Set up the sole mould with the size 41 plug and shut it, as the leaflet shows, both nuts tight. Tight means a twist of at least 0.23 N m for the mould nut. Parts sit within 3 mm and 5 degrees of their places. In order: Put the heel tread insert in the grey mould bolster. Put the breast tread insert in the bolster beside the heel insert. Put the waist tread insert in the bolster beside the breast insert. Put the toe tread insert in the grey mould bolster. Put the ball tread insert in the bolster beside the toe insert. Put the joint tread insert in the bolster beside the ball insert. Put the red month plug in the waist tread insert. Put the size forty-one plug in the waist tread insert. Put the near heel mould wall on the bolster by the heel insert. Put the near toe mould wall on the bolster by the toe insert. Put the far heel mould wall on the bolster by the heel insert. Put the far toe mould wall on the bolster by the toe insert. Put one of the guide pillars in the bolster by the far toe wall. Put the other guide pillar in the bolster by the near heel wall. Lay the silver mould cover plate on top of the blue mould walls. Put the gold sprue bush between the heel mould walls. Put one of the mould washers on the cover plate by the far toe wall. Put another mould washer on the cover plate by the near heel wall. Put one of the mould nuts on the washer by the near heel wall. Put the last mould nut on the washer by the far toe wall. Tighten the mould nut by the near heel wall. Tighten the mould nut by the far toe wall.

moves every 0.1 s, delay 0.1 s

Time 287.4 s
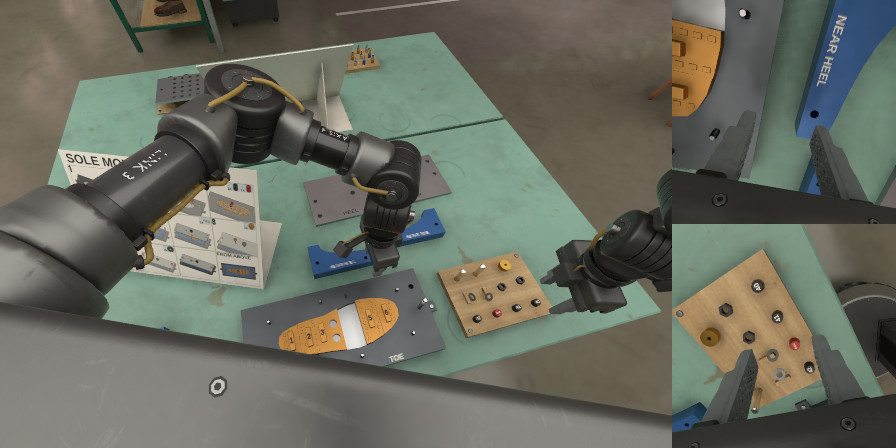C558 R606645300500600500496500400048e652548273 L522663324500600500475500597048e469569336 E509559

hold
hold
hold
hold
hold
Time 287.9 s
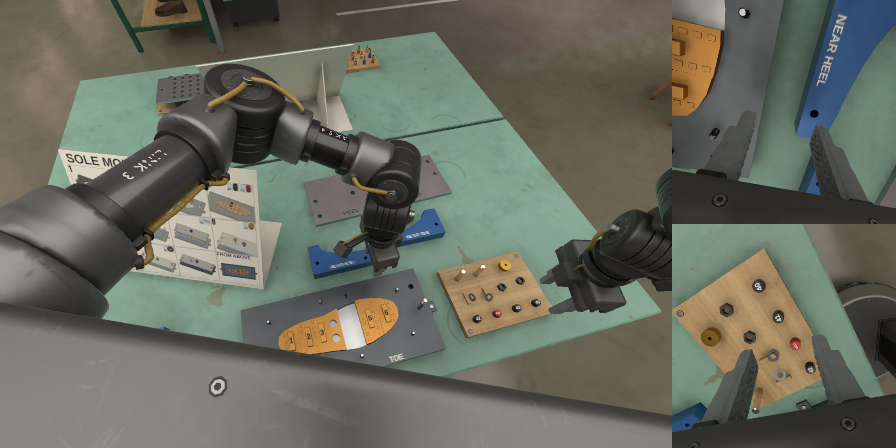C558 R605645300500600500496500400048e652548273 L522663324500600500475500597048e469569336 E509559

hold
L494494500500499500510
L485487502500497500500e488486507
L470476504500494500500e474472513
L458467505500492500500e464465515
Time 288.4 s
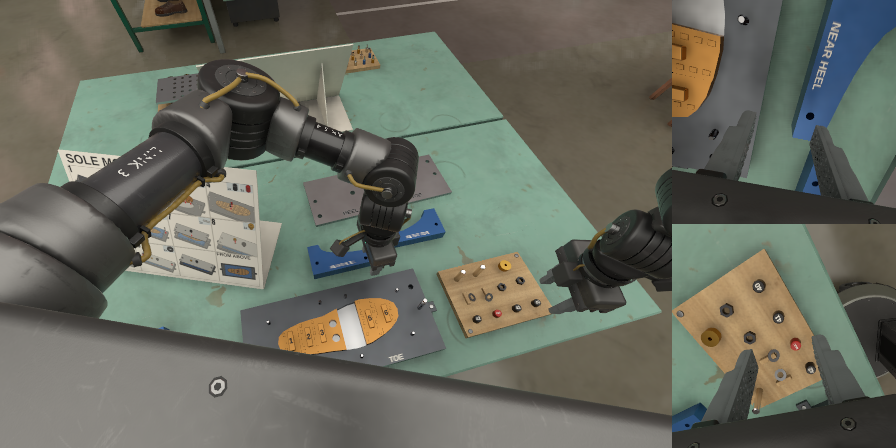C558 R605645300500600500496500400048e651548273 L518660325500600500472500596059e463563338 E509559

L451460505500491500500e457455514
L449458505500490500500e452455511
L447456505499490500500e445460507
L446458504499490500500e444461502
L447456506499490500500e445452496
